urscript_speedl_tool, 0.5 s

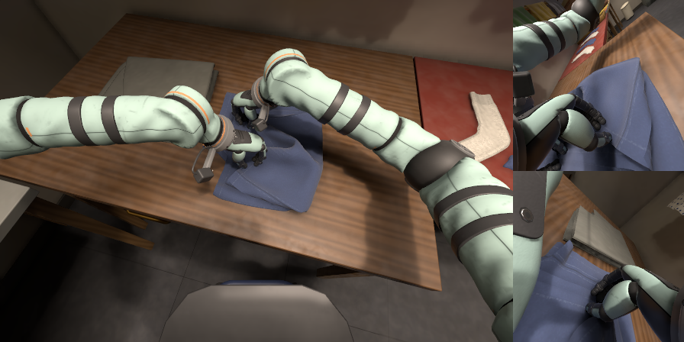R -28 431 363, 0 100 0, -77 0 64, 13, tips 12 27 104, 17 52 106, 3 53 105. L -14 426 242, 0 100 0, -94 0 -35, 14, tips 13 -26 104, 17 -53 105, 3 -53 105. Base. Head 0 46. Camera 1212, 0 89 46, 100 0 0

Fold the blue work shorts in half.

speedl(in_tool([0.002, 0.003, 0.002, 0.00, 0.00, 0.00]), a=5) # right
rq_move(207) # right
set_thumb([0.002, -0.003, 0.001]) # right
set_index([0.000, 0.000, 0.000]) # right
set_middle([0.000, 0.000, 0.000]) # right
speedl(in_tool([0.000, 0.000, 0.000, 0.00, 0.00, 0.00]), a=5) # left
rq_move(210) # left
set_thumb([0.000, 0.000, 0.000]) # left
set_index([0.000, 0.000, 0.000]) # left
set_middle([0.000, 0.000, 0.000]) # left
set_base([0.000, 0.000, 0.000])
set_head([0.00, 0.00])
